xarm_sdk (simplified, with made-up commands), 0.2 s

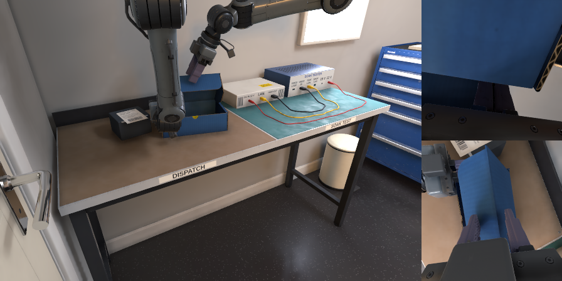R 313 96 206, 26 41 -87, 97 -11 24, 42. L 342 209 124, 100 -10 -1, 10 100 -1, 6. Base. Camera -559 354 434, 82 -31 -48, -36 -93 -1
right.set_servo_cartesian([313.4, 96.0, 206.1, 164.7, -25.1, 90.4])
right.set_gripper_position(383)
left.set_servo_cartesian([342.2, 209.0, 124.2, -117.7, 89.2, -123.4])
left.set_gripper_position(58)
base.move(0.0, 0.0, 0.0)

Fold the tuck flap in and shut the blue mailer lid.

right.set_servo_cartesian([317.1, 94.1, 192.1, 164.6, -24.9, 90.3])
right.set_gripper_position(384)
left.set_servo_cartesian([342.2, 209.0, 124.4, -156.4, 89.0, -162.1])
left.set_gripper_position(158)
base.move(-0.1, 0.0, 0.0)
